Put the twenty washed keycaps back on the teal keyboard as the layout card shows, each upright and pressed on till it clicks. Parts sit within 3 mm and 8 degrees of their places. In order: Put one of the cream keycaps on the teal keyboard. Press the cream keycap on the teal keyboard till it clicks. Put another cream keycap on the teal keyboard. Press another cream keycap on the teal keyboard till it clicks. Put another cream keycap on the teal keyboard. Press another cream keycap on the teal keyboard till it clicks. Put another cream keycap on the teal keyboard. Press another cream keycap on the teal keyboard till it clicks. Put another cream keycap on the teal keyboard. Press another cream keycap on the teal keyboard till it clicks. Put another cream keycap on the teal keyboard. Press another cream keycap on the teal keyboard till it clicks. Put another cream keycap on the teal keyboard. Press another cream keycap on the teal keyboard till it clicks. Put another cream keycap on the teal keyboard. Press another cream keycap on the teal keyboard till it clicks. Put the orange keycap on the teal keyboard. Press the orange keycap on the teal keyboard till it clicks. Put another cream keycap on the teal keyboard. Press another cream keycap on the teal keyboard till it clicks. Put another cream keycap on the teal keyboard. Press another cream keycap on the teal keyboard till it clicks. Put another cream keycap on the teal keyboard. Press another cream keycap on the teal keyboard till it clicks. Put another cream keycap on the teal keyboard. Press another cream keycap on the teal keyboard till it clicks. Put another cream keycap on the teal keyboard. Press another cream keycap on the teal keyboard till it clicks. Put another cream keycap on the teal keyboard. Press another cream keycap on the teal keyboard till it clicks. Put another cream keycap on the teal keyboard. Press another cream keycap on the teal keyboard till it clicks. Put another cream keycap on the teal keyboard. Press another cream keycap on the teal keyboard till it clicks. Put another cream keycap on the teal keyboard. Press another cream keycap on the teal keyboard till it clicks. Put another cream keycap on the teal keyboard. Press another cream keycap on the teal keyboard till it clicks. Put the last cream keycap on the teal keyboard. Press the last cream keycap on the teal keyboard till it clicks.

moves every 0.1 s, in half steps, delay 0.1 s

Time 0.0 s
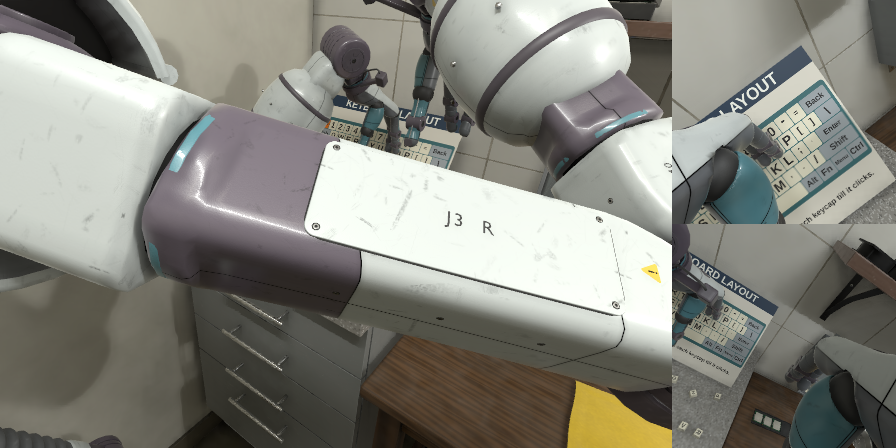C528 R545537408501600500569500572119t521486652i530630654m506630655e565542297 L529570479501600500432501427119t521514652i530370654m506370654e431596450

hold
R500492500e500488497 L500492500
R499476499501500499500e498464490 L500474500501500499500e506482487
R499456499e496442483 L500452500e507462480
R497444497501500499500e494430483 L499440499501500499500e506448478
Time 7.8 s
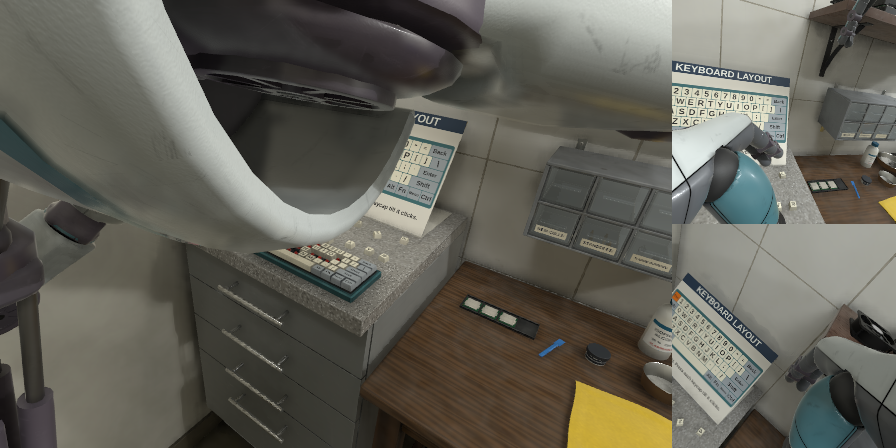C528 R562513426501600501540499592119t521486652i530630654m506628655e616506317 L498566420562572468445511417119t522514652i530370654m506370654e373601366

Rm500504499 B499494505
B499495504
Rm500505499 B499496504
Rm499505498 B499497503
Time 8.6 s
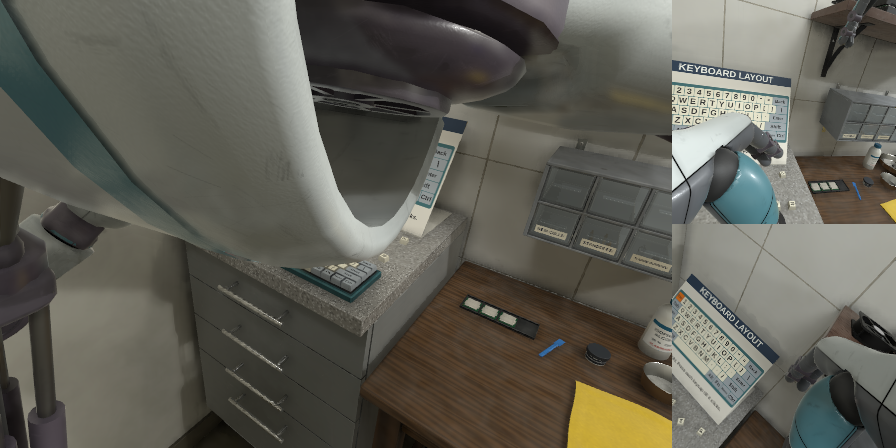C528 R562513426501600501538499592119t521486652i530630654m505630655e618506318 L498566419562572469446511416119t522514652i530370654m506370654e374601363

hold
Rm500507498
hold
hold
R500502503500500500500
Rm501506498
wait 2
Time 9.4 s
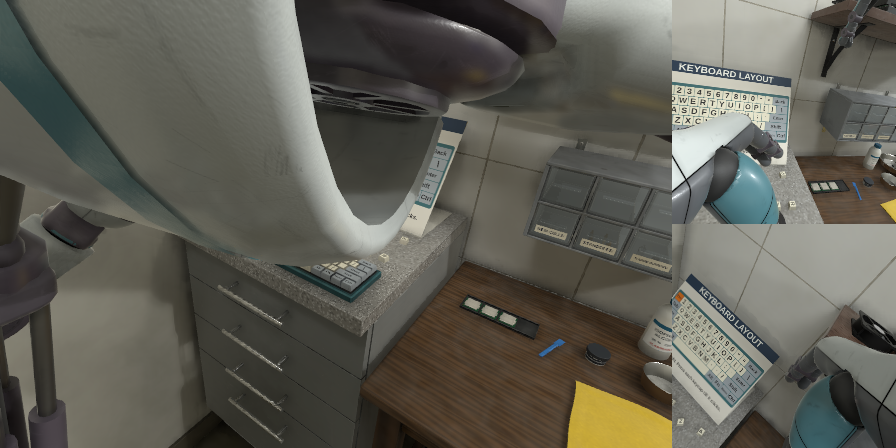C528 R562514425501600501539498592119t521486652i530630654m506632654e618506318 L498566419562572469446511416119t522514652i530370654m506370654e374601363

Rm500503499
Rm500502499
hold
Rm500501500
Rm500501500
hold
R500502500500500500500m500501500
Rm500501500
Rm500499500
Rm500498500
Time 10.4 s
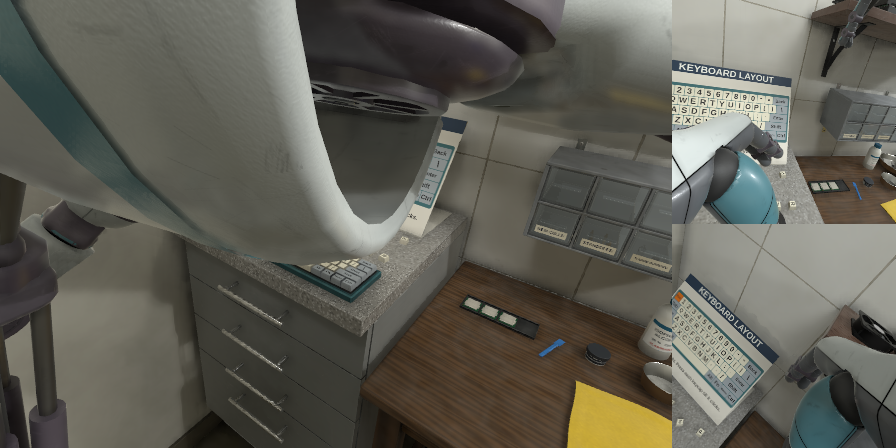C528 R562514426501600502539498592119t521486652i530630654m506633654e618506317 L498566419562572469446510416119t522514652i530370654m506370654e374601362

hold
B497498503
B487493512
B473485525
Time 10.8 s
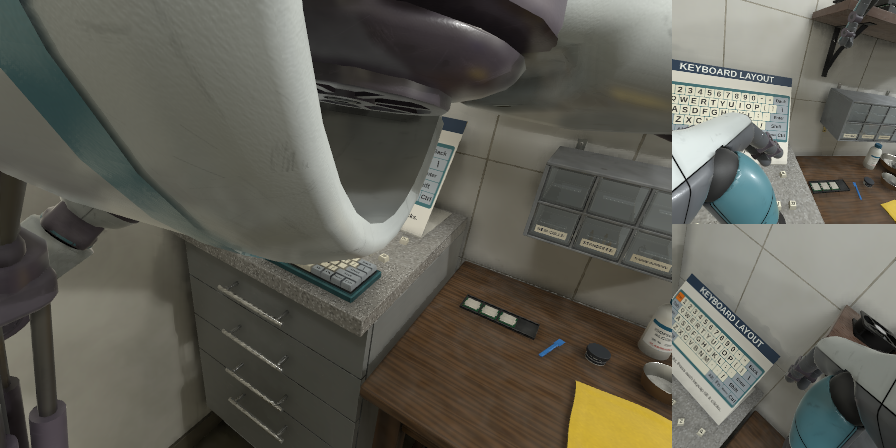C528 R560514426501600501537499593119t521486652i530630654m506631654e618506317 L497566419563572470448510415119t522514652i530370654m506370654e374601359

B462478536
B456475542
B456475541
R501500501 B463479534
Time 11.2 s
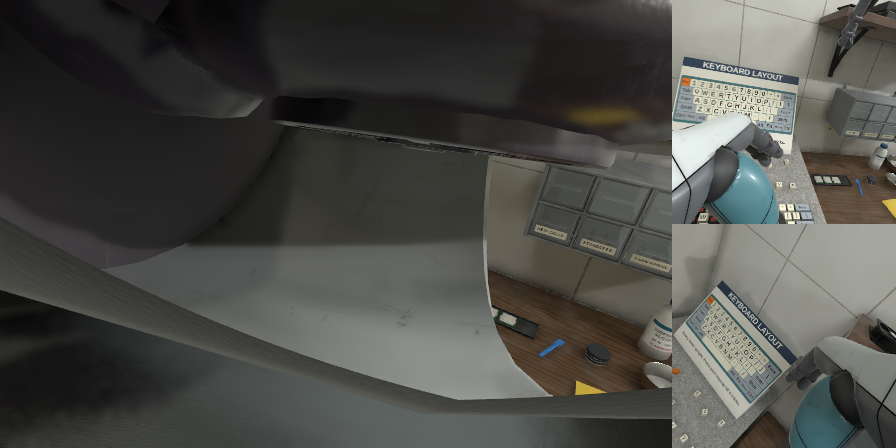C528 R548513415501600502526498597119t521486652i530630654m506631654e618506316 L486565400566572478458511410119t522514652i530370654m506370654e371601329

B476486523
B491494510
hold
hold
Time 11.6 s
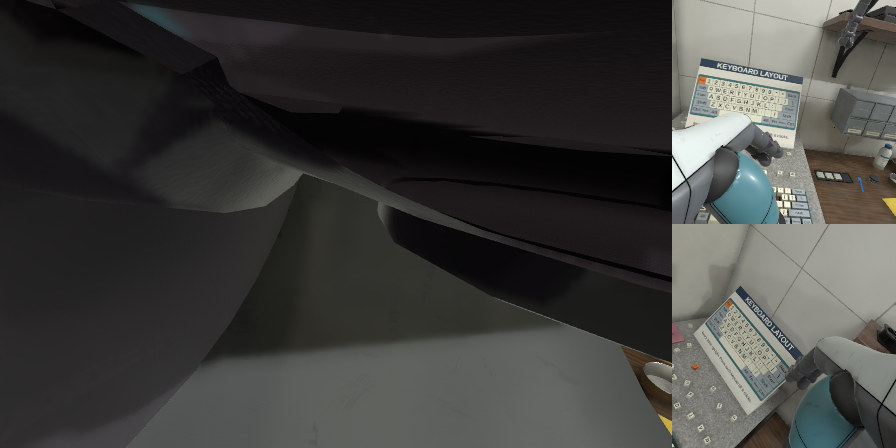C528 R545513412501600502522498598119t521486652i530630654m506631654e619506316 L483566395567572481462511408119t522514652i530370654m506370654e371601318

hold
hold
hold
hold
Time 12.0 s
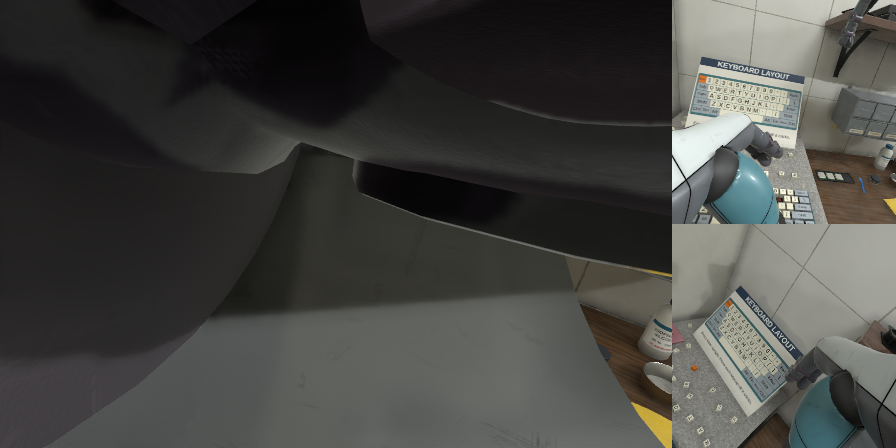C528 R545513413501600502522498598119t521486652i530630654m506631654e619506316 L483566395567572480462511408119t522514652i530370654m506370654e371601319

hold
hold
hold
L473510491499498501500
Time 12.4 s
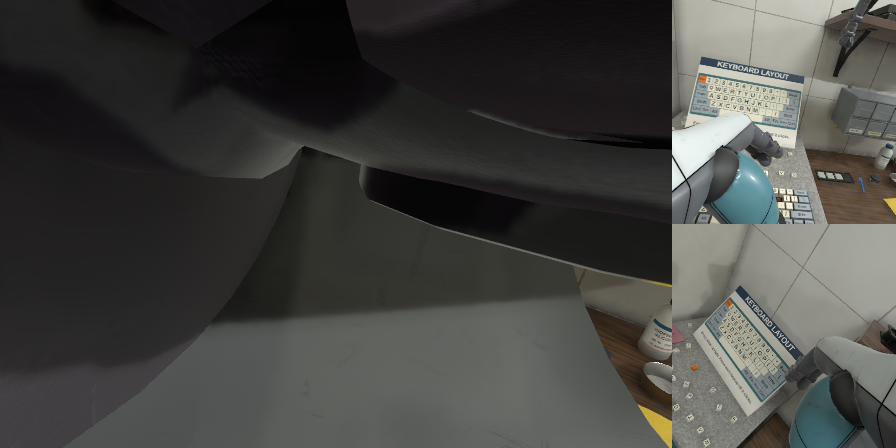C528 R545514413501600501522498598119t521486652i530630654m506631654e619506316 L483566396567572480462510408119t522514652i530370654m506370654e371601318

L441526482497494503500
L412544475497490506500
L395556467498490509500
L393566460498490511500e416474387
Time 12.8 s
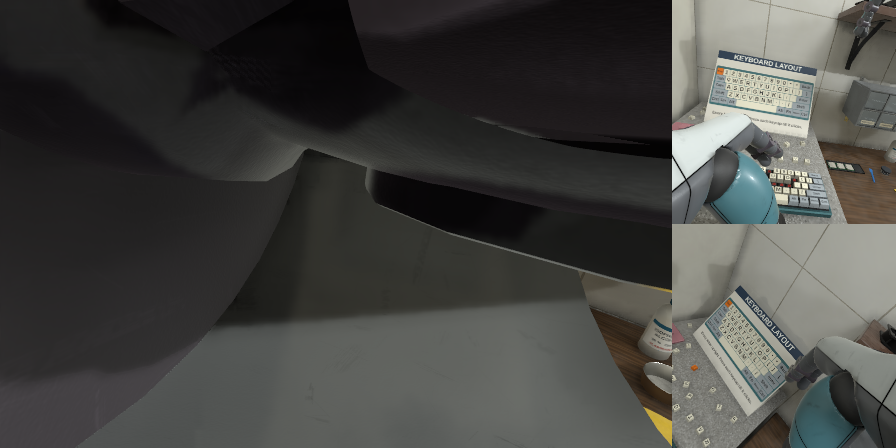C528 R545514413501600502522498598119t521486652i530630654m506631654e619506316 L466575391565574483467507406119t522514652i530370654m506370654e356598302

L400572458499492513500e426470382
L407580456499492516500
L413584453501492517500
L420588452501492520500
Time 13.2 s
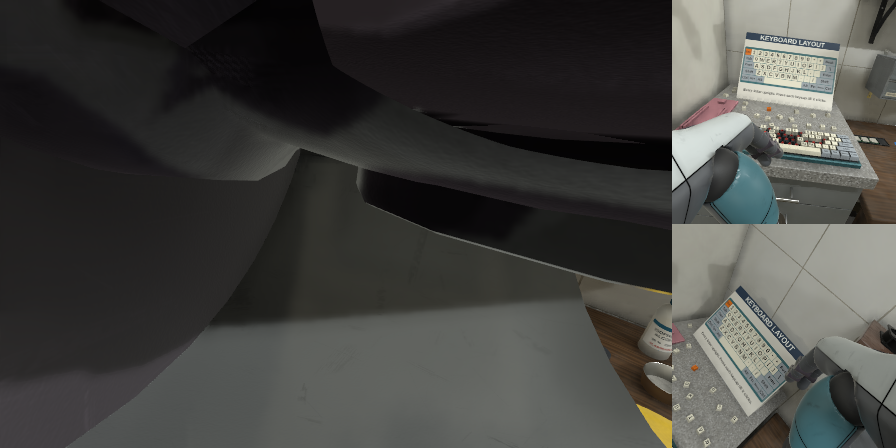C528 R545514413500600502522498598119t521486652i530630654m506631654e619506316 L444592381558581487473504404119t522514652i530370654m506370654e341590276

L425592448503494524500
L435596447504494528500e485464400
L442598445504494531500e504472404
L455600443506496535500e521482408
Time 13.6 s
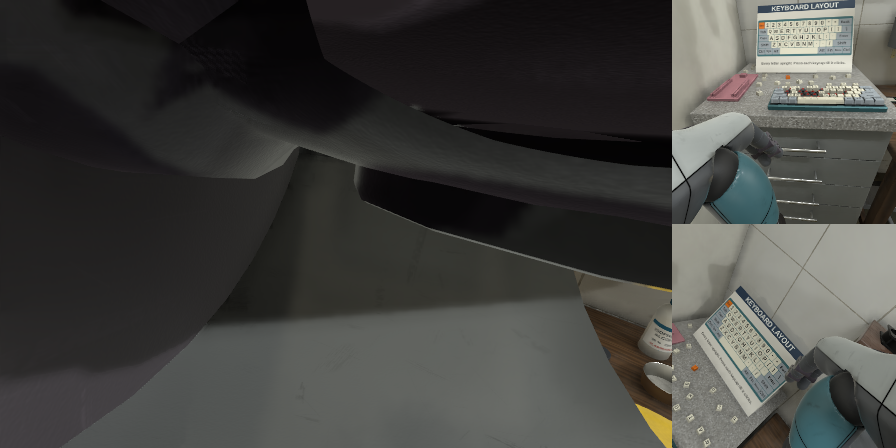C528 R545513413501600502522498598119t521486652i530630654m506631654e619506316 L429613370542591492477502403119t522514652i530370654m506370654e337582254

L469602442509498541500
L489592447511498545500
L505576453511498545500
L515554468509500538500
